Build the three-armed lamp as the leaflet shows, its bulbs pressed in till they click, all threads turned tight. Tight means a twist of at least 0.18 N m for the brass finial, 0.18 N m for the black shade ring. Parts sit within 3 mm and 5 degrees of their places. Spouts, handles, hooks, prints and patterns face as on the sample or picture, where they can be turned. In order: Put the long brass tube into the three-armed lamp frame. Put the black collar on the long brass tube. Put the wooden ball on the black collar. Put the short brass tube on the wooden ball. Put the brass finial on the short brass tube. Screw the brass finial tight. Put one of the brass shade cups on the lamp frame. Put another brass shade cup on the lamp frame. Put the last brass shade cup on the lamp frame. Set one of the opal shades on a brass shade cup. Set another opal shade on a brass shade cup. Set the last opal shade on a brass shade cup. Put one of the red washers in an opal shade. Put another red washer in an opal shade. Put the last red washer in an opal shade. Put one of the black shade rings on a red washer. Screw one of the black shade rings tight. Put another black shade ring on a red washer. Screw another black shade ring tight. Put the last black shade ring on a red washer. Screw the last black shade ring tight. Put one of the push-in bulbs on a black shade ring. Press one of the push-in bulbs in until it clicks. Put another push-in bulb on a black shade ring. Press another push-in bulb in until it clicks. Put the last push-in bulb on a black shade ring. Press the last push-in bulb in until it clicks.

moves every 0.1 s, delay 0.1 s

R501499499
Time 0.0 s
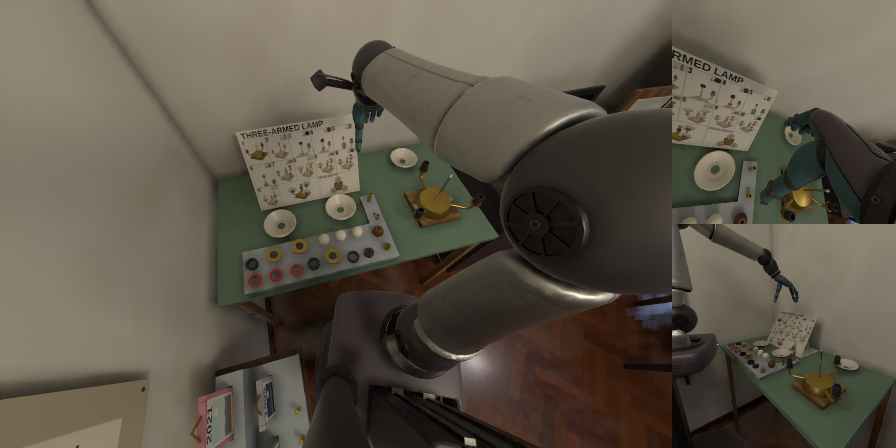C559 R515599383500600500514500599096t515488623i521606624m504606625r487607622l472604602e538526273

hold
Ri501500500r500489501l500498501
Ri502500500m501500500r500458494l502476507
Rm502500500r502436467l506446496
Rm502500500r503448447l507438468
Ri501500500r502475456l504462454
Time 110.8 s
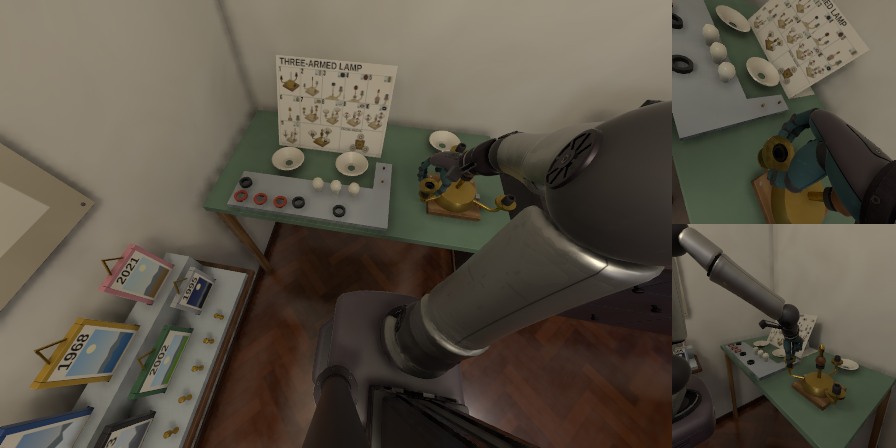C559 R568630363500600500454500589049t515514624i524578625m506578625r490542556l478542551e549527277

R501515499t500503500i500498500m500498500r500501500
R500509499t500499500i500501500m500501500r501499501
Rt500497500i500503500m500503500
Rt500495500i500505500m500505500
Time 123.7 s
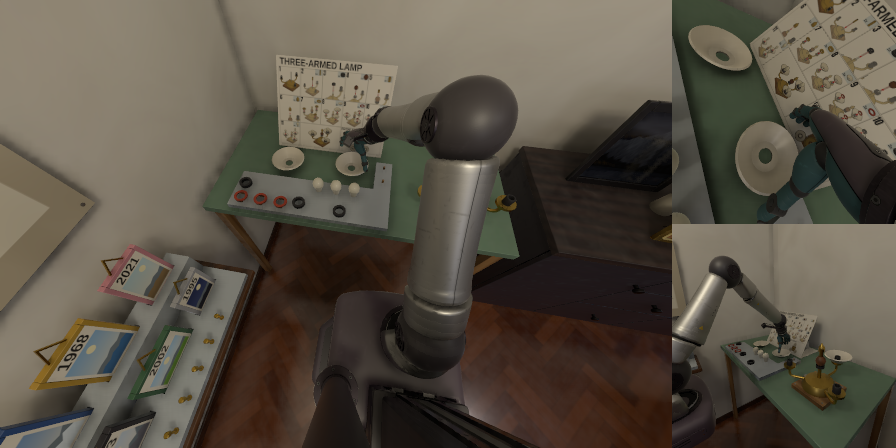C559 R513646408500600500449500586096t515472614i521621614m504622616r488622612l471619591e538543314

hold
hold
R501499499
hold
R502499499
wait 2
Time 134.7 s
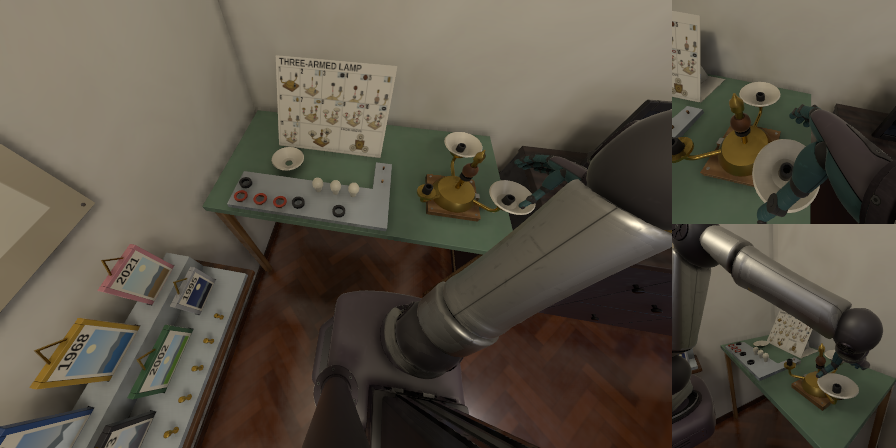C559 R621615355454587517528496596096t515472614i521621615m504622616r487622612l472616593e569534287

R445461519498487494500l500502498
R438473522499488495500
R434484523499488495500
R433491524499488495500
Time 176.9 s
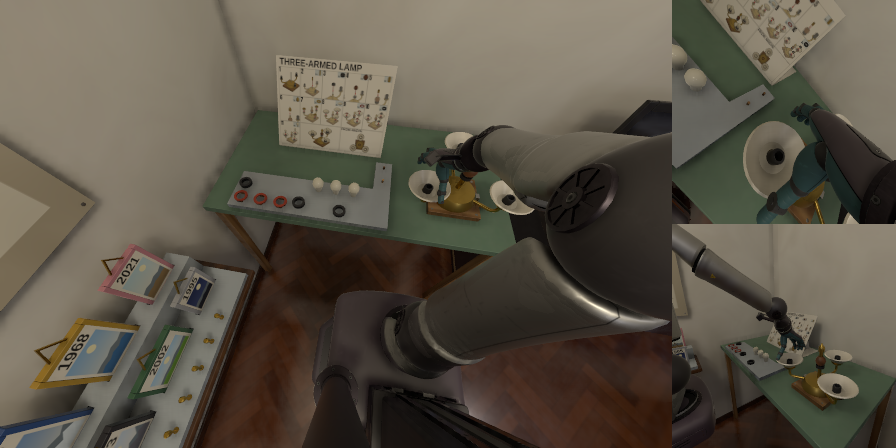C559 R566624362500600495487505599096t515469611i521624612m504625613r487626609l471620590e544526268

hold
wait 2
Ri500499501
Rt500504504i501495505m501497503r500491504l500499500
Rt502510508i502489509m501491507r500455507l501481513
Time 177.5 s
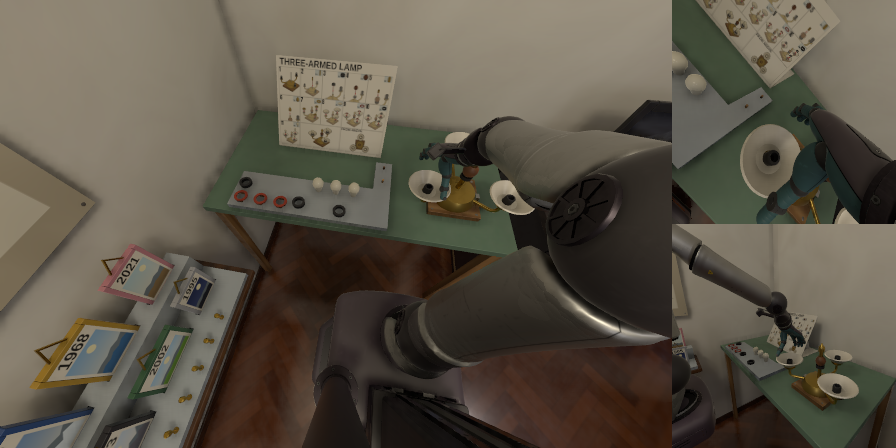C559 R566621362500600495487505599096t515469611i521624613m504625613r487626609l471620590e543526267

Rt502515509i502484510m502485510r501423483l505444513
Rt502515508i502486508m502485510r502428460l508425484
Rm501489506r500460453l506441456
Rt500505502l503476459
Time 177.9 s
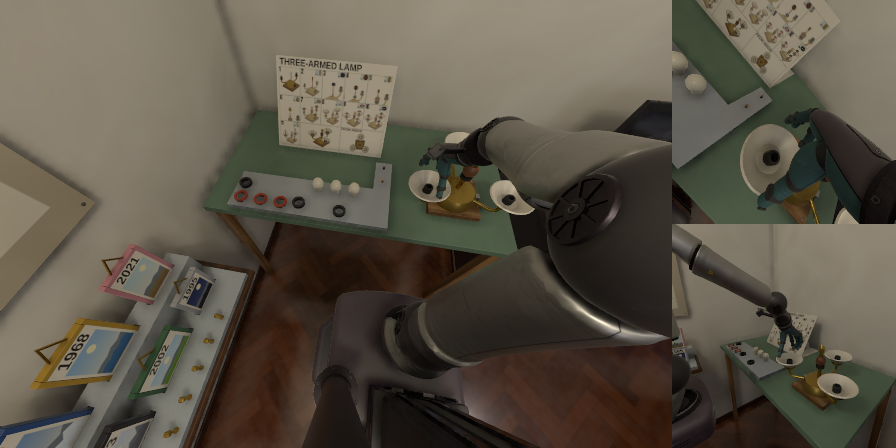C559 R566621362500600495487505599096t517485622i523608623m506610624r488544586l477549594e543526267

Rt498502500l500497478
Rt498500500r501501497l500500493
R493500499500498500500t498516501i500488500m500488500r500500498
R480500500500494500500t499517501
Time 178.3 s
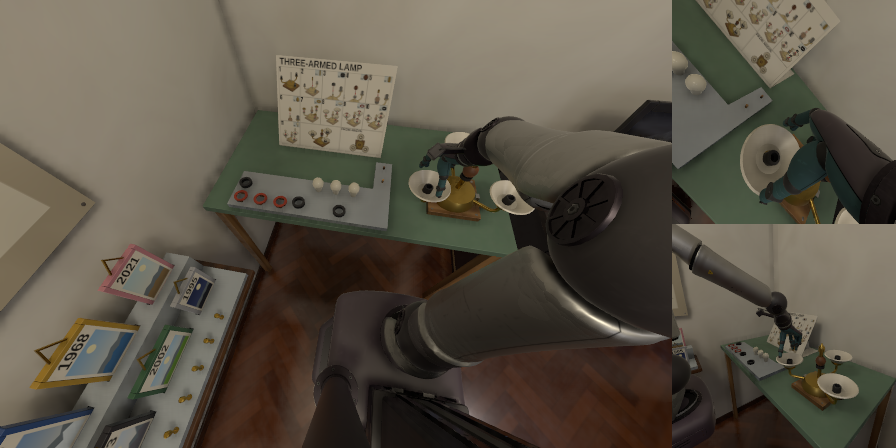C559 R566621362500600495487505599096t515488623i524604625m506606625r490541567l478539560e543526267

R462500500500489500500t500515501i500489500m500488500
R447501501501484500500t500512500i500489500m500488500
R437503500501482501500t500507500i500494500m500488500
R433504501501481501500t500506500i500495500m500490500
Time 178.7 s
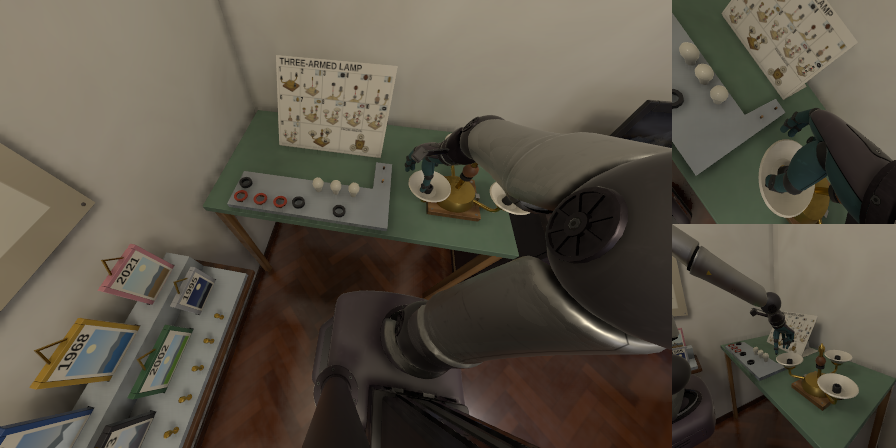C559 R553622363501600495474505596065t515508624i524587626m506589625r490540566l478539560e543526265

R432504501501482501500i500495500
R432505500501482501500t500503500i500498500m501500500
R432506500501483501500t501508500i500495500m500498500r500500498l501501498
R432507500501484501500t500502500i500499500r501500500l501501500
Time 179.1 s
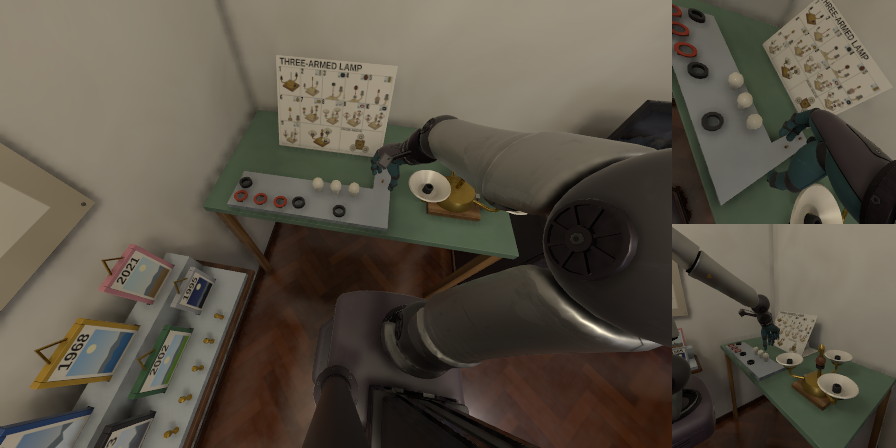C559 R530623363502600496454504589055t515513624i524583625m506582625r490540566l478539560e542526266

R432508501501485501500t500498500i500499500m500499500r500500501
R432508501501486501500r500500501l500500501
R432509501501487501500
R433510501501488501500t500499500
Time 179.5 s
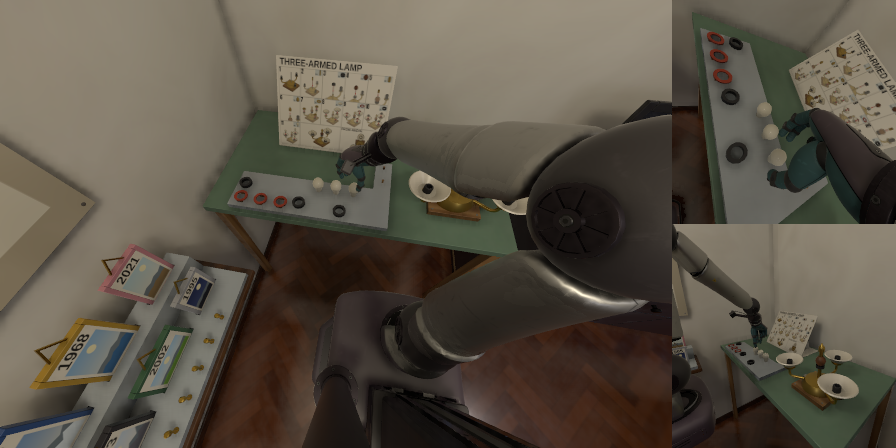C559 R507626364502600497439503579054t515513624i524581625m506581625r490540566l479539560e542526272

R433512500501488501500
R433513500501489501500
R433514500502490501500
R434516501502491502500
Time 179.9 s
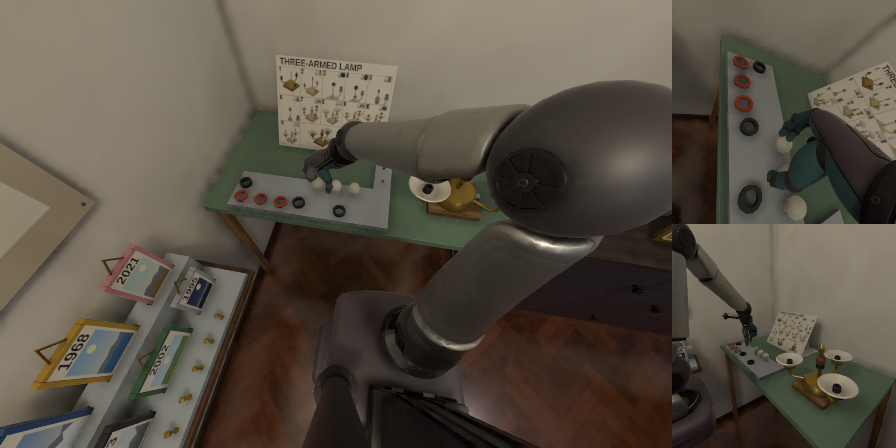C559 R483631364502600498428502570054t515512624i524581625m506581625r490540566l479539560e540528282

R436519501501492502500
R437522501501493502500
R444523500501495501500
R456522499501498501500
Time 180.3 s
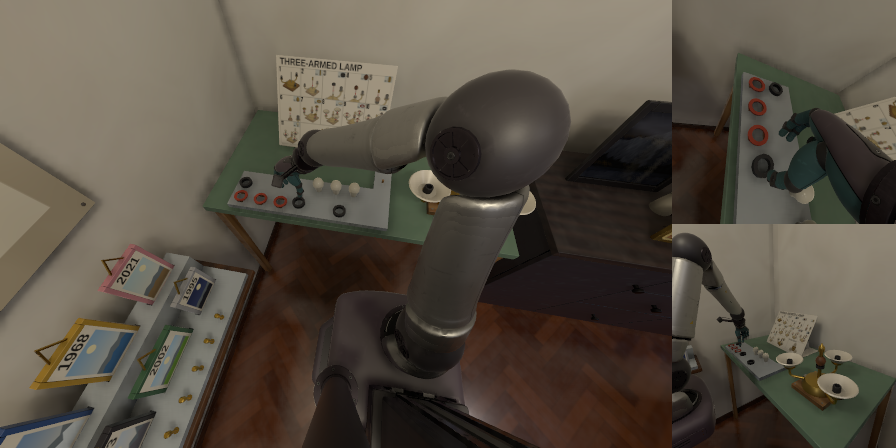C559 R461637365500600499422501563054t515512624i524581625m506581625r490540566l479539560e532532294

R471517499501501500500
R486510499
hold
hold
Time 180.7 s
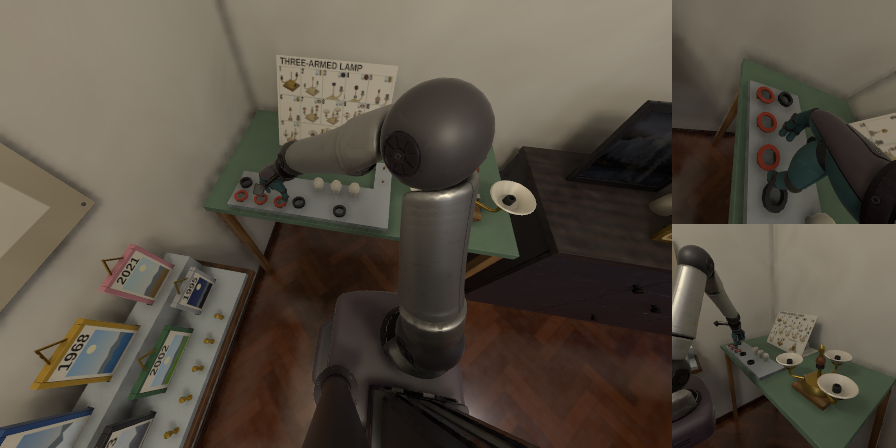C559 R451643364500600500422500563054t515512624i524581625m506581625r490540566l479539560e523536299

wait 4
R501498499
R502498499
hold
hold
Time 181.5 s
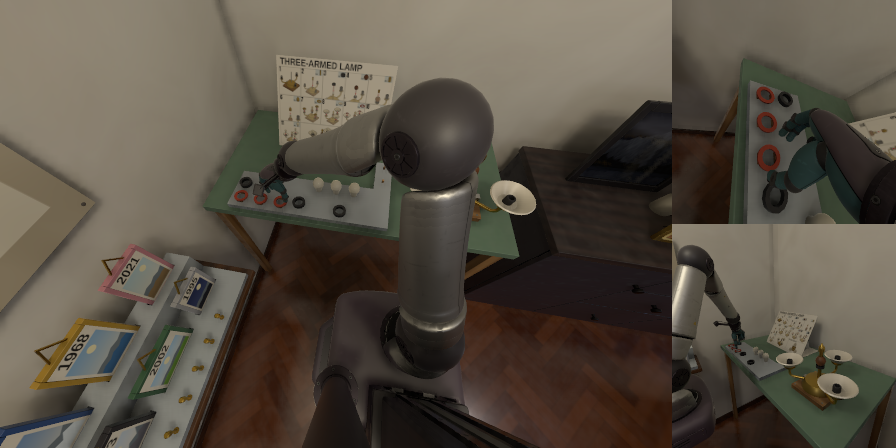C559 R451643364500600500422500563054t515512624i524581625m506581625r490540566l479539560e522536299

hold
R501508499
R501516499
R501521499
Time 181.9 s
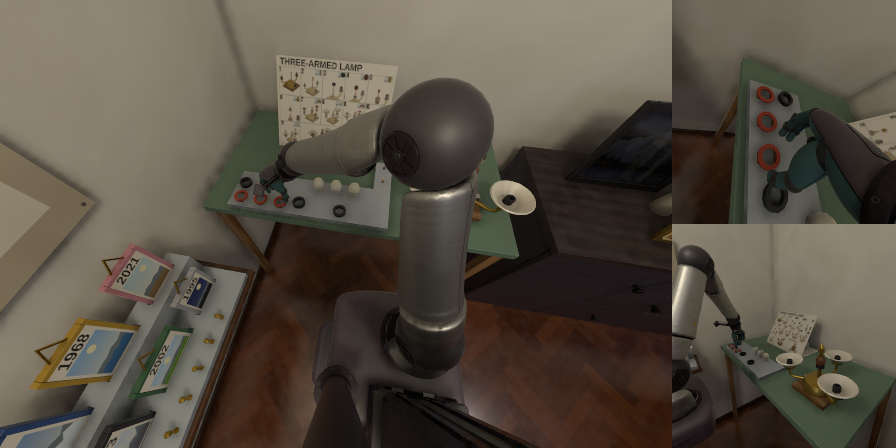C559 R452644365500600500422500563054t515512624i524581625m506581625r490540566l479539560e522536299

R501520499
R501516499500500501500
R501513498
R501508499
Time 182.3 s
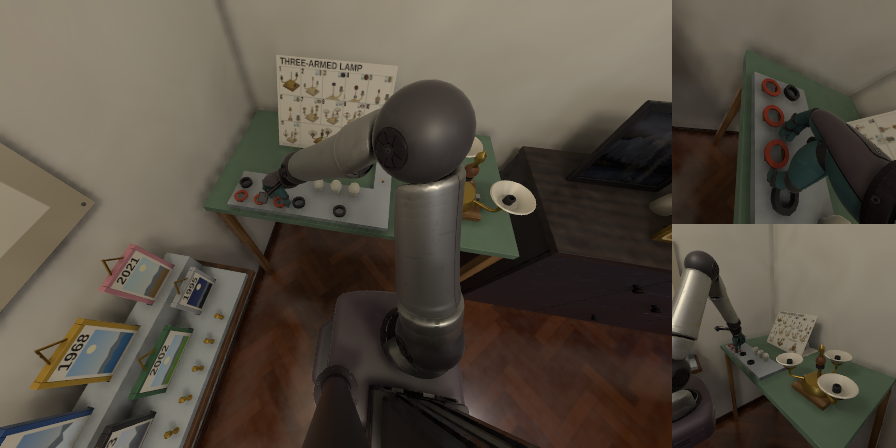C559 R452651364500600500422500563054t515512624i524581625m506581625r490540566l479539560e521539303

hold
hold
Rt500505500i500495500m500495500
hold
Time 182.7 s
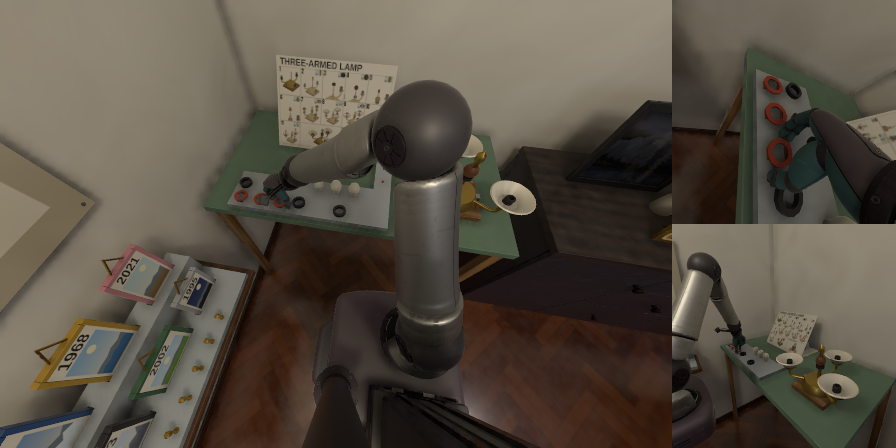C559 R452653364500600500422500563054t515512624i524581625m506581625r490540566l479539560e521540305

Rt500505500i500495500m500495500
Rt500504500i500495500m500495500
Rt500504500i500495500m500495500
Rt500504500i500495500m500495500
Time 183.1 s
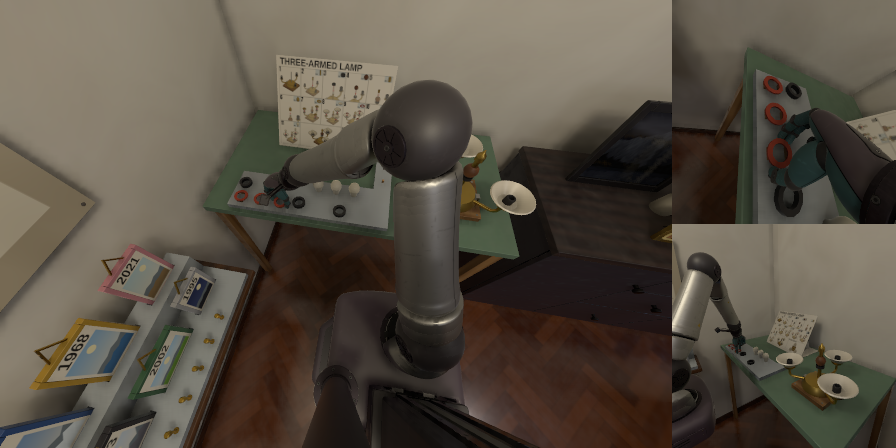C559 R452653364500600500422500563042t515517625i524575625m506575625r490540566l479539560e521540305

Rt500502500i500499500m500499500
Rt500507499i500498499m500498499r500500498l500500499
Rt501510498i500497499m500497498r500500497l501500497
Rr500500497
Rt501509499i499495500m500495499r500500497l501501497
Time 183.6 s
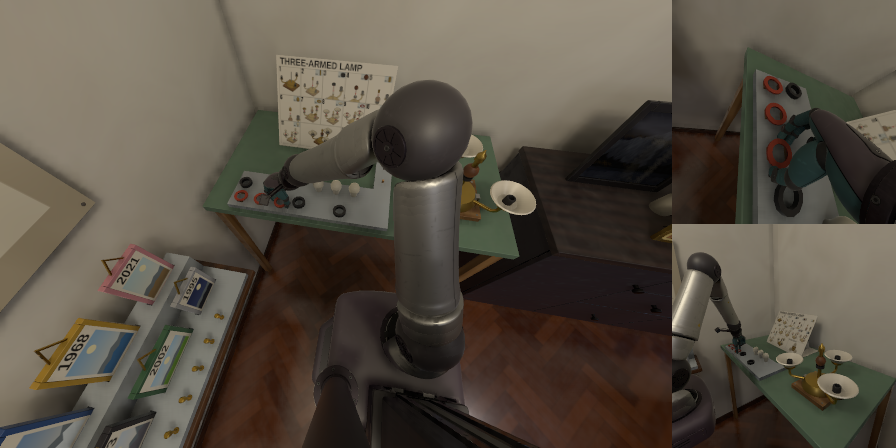C559 R452653364500600500422500563040t515518624i524574625m506574625r490540565l479539558e521540305

Rr500500497l501500498
Ri499494499r500500497l500500498
Rt500506499i500496499m500497499r500500497l500500498
Rl500500498
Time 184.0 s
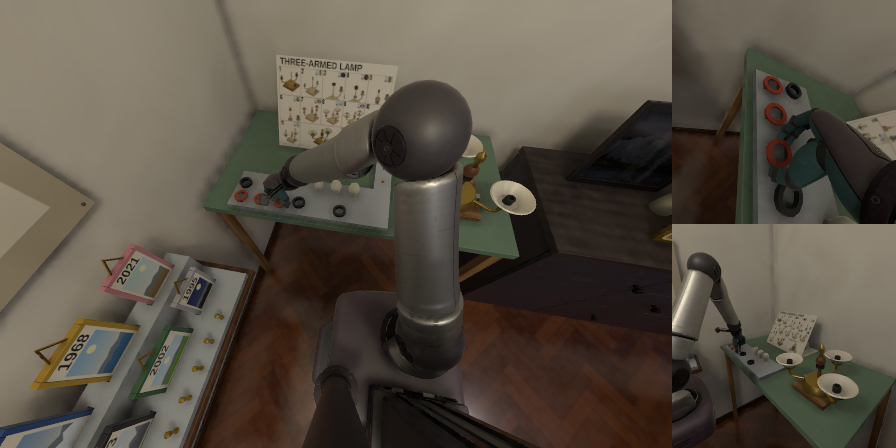C559 R452653364500600500422500563040t515519624i524573626m506573625r490540561l479540555e521540305

R500495499t500507499r500501498l500501498
R501488499
R507480501500502500500
R520474504500504500500m500497500r499502500
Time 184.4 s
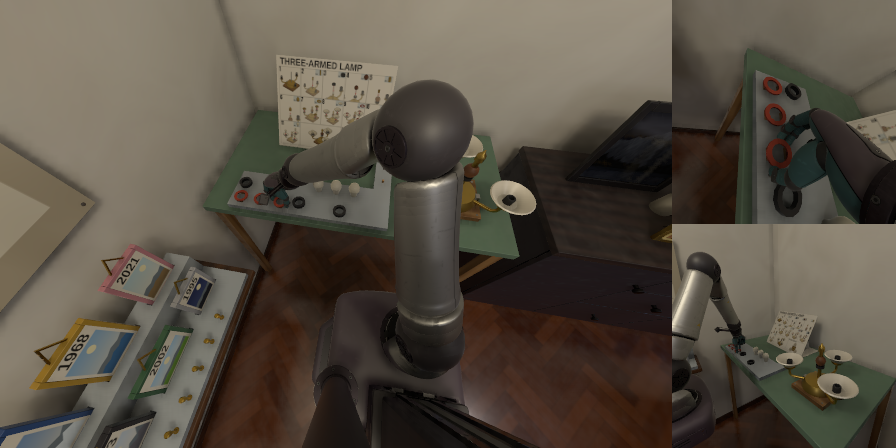C559 R452652364500600500422500563040t515518624i524573625m506573625r490541559l479540553e522539304

R535472508500507500500
R549473512500509500500e522485478
R558476515500511500500
R562478516500512500500
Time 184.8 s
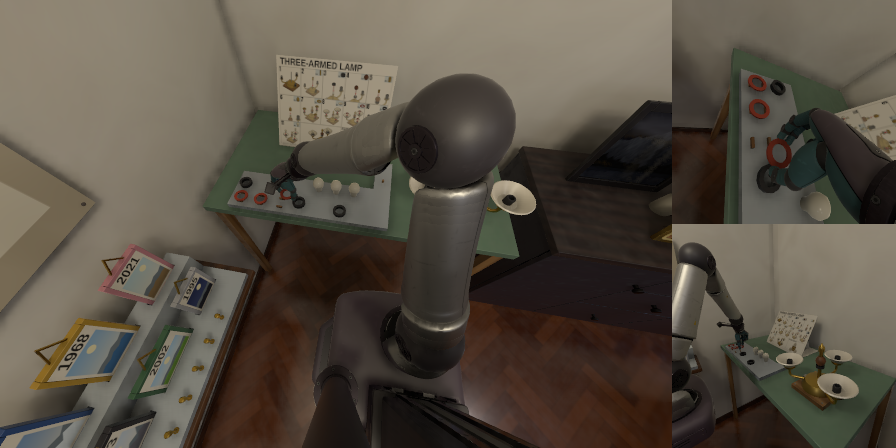C559 R461643367500600500427500568040t515518624i524573625m506573626r490542558l479541553e527535298

R563480516500512500500
R564482516500511500500
R564483516500511500500
R565484517500511500500
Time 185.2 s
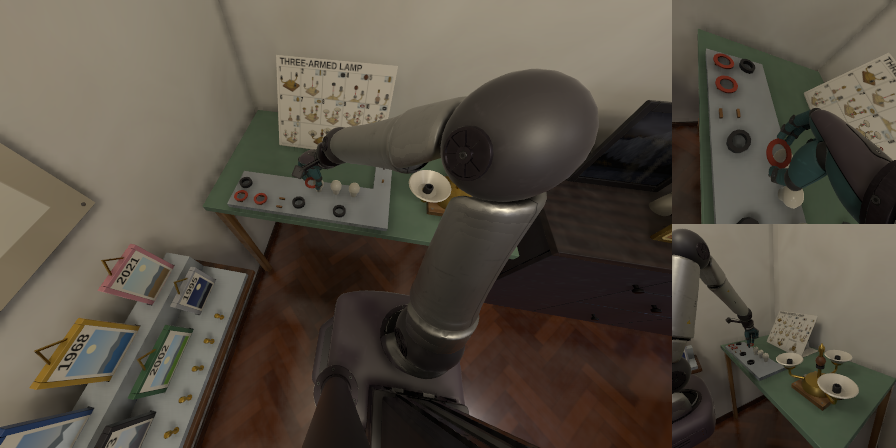C559 R482636373499600500437499578040t515518624i524573625m506573626r490542559l479541553e536531291

R565485516500512500500
R565486516499512500500
R565486516500511500500
R566486517500511500500
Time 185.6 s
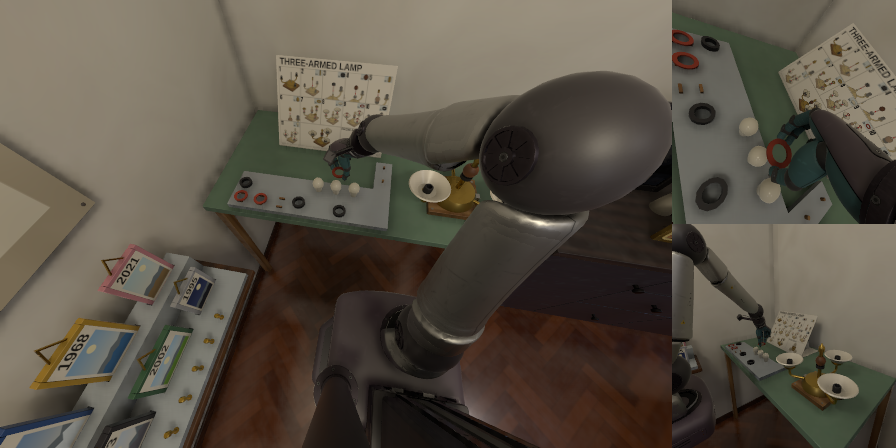C559 R504631379499600500448499585040t515518624i524573625m506573626r490542559l479541553e542529287

R566487517500511500500
R566487517500512499500
R565489516500512499500
R566489516500512500500
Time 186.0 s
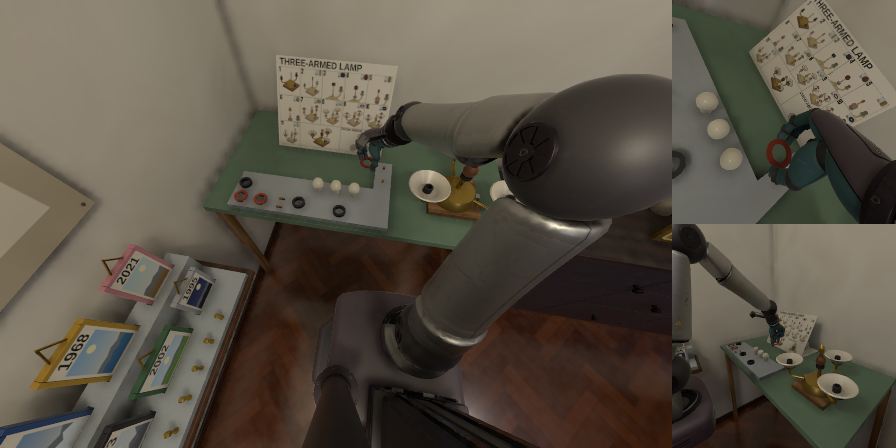C559 R526627385499600500460500592040t515518624i524573625m506573626r490542559l479541553e546529286

R566490516500511500500
R566490517500511500500
R566490517500511499500
R566492517500512500500
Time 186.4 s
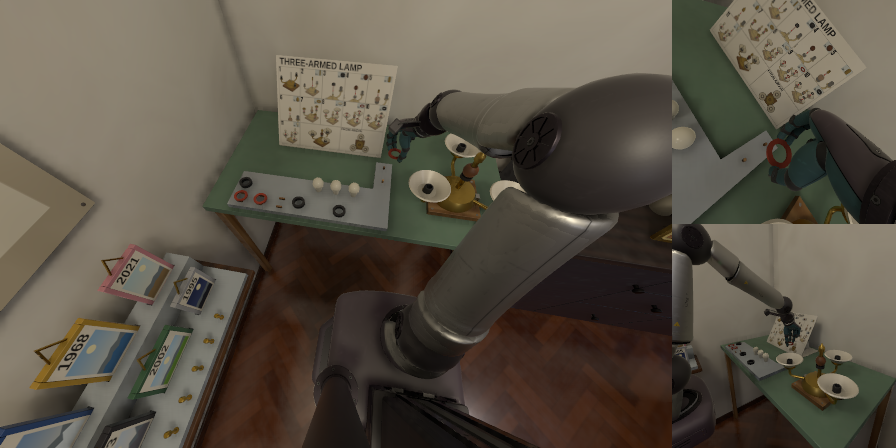C559 R548623392499600500473500596040t515518624i524573625m506573626r490542559l479541553e549530288

R566493516500512500500
R566494516501512500500
R565495517501512500500
R566496517501512499500t502507499i499497500m500497499
